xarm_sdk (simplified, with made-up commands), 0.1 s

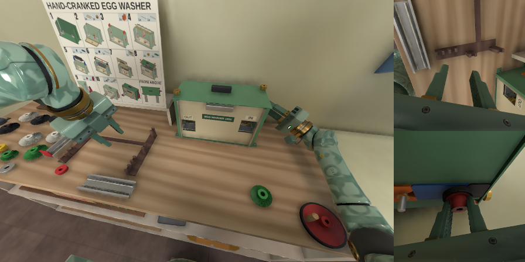R 690 -186 149, 56 80 21, -34 -1 94, 24. L 408 303 175, 25 1 -97, 91 -33 23, 37. Base. Head 11 45. Camera 200 12 455, 69 14 -71, 19 -98 0
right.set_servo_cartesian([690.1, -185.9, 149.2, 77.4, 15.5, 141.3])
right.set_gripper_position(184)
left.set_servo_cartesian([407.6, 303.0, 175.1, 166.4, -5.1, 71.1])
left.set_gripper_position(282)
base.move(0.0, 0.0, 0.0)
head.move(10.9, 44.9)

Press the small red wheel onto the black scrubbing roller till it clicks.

right.set_servo_cartesian([690.3, -186.2, 149.5, 77.7, 15.8, 142.7])
right.set_gripper_position(4)
left.set_servo_cartesian([407.6, 305.2, 174.3, 166.4, -5.0, 71.1])
base.move(0.0, 0.5, 0.1)
